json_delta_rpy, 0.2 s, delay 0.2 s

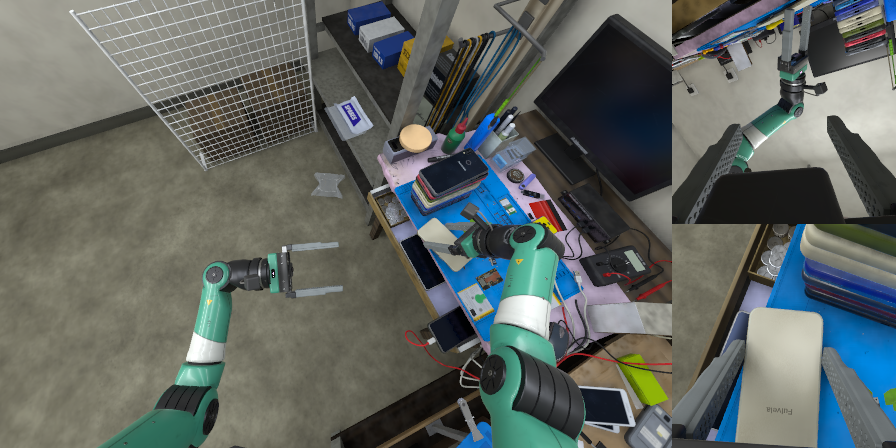R 548 -166 24, 25 40 -88, 85 -52 0, 73. L 357 58 125, 42 -91 5, 87 42 28, 80. Base. Camera 253 19 662, 34 12 -93, 34 -94 0

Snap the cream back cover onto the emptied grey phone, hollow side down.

{"right": {"position": {"x": -0.1, "y": 0.0, "z": -0.5}, "grip": 0.84}}
